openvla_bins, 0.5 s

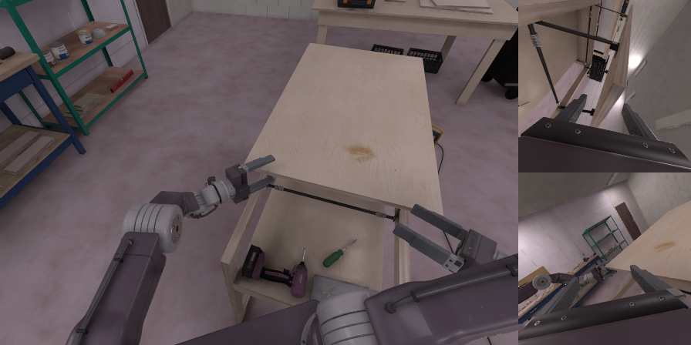R 323 102 577, -70 -47 53, 68 -23 69, 110. L 35 -9 863, 84 -37 39, -3 -75 -66, 77. Camera 1583, 0 -68 -74

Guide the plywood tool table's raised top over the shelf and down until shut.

128 128 128 128 128 128 255 133 124 132 145 122 128 178
